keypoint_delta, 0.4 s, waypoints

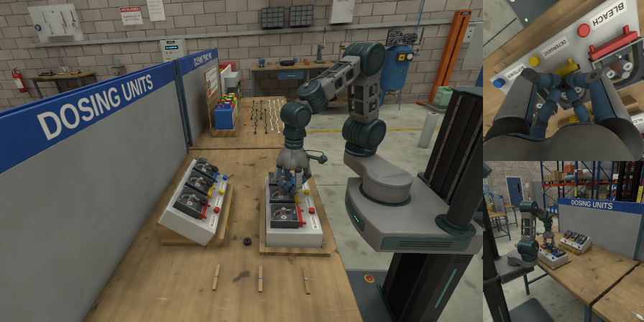R 150 484 708, 0 100 0, -98 0 -19, 19, tips 0 -19 156, 19 0 157, 0 19 156, -19 0 157. Base. Camera 612, -2 46 89, 100 5 0

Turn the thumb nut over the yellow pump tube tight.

R501500500479501476519500523t500509496i484500491m500484492r518500490 B500500500
